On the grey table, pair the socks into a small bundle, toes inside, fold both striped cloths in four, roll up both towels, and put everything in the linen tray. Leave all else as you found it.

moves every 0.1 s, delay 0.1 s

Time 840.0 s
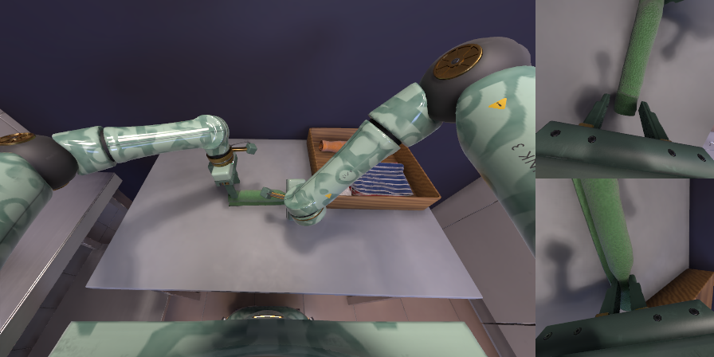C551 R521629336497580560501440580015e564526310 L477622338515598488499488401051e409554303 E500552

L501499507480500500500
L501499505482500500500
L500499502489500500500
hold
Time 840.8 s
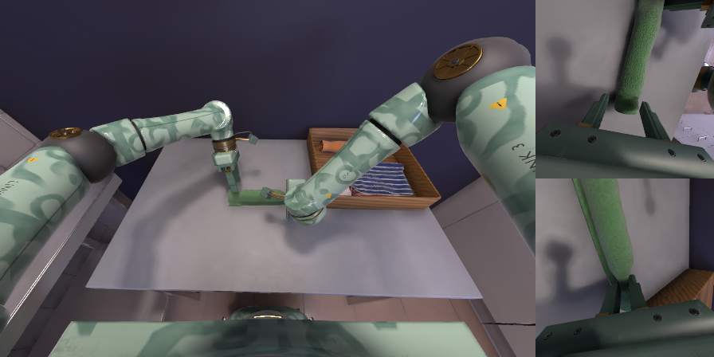C551 R521629336497580560501440580015e564526310 L478621341515591461499461408054e423555308 E500552

L502504496494500500500
L503509493490500500500
L503513494491500500500
L501514496495500500500
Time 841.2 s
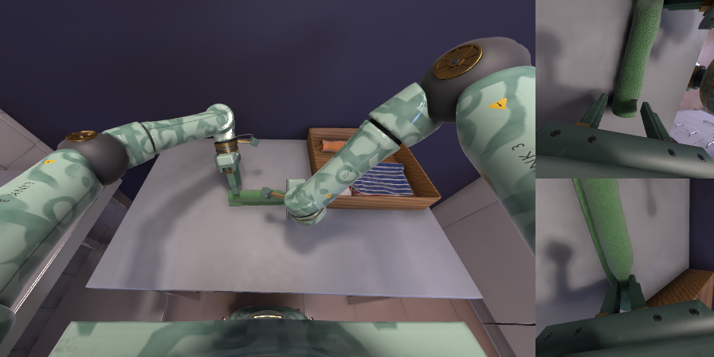C551 R521629336497580560501440580015e564526310 L478624339515587453498452412057e428557308 E500552

L500512497498500500500
L500511498498500501497
L500507498
L500505497500500500497
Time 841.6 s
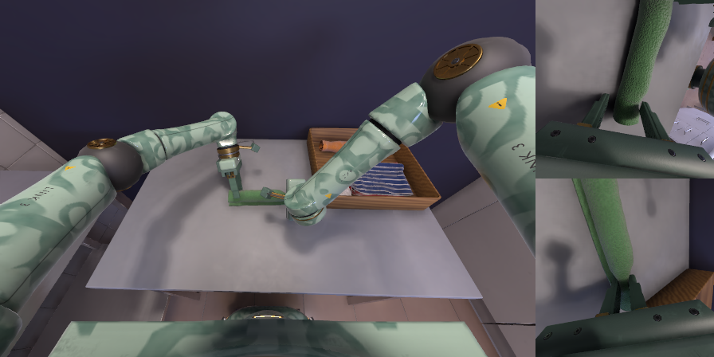C551 R521629336497580560501440580015e564526310 L479629338515585449499448414054e432561308 E500552

L500504496
L500504495500500500497
L500505494
L500505493499500500497
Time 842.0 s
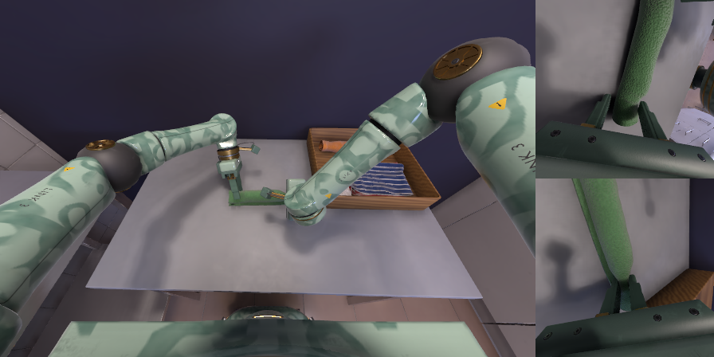C551 R521629336497580560501440580015e564526310 L479630338515585450499449414048e432561308 E500552

L500505492
L500505492498500500497
L500505491
L500505491498500500497
